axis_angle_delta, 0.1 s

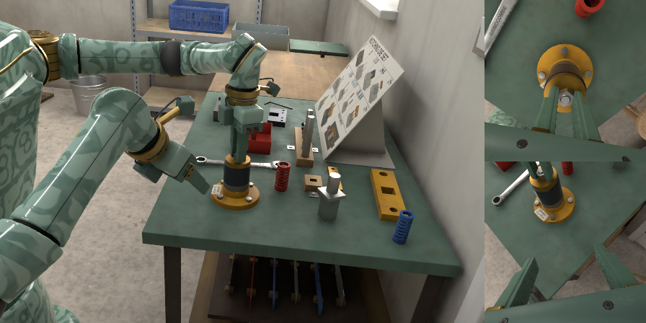R 545 15 131, 29 57 -77, 89 -47 0, 74. L 611 178 110, 1 0 -100, 60 -80 0, 18. Base. Camera 743 -623 535, -13 87 -48, 98 19 7

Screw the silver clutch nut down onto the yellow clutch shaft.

right position: 0.0 0.0 0.0
left position: -0.1 0.1 -0.1; rotation: 0.03 0.01 -1.00 28.5; gripper: 0.0
base: 0.0 0.0 0.0
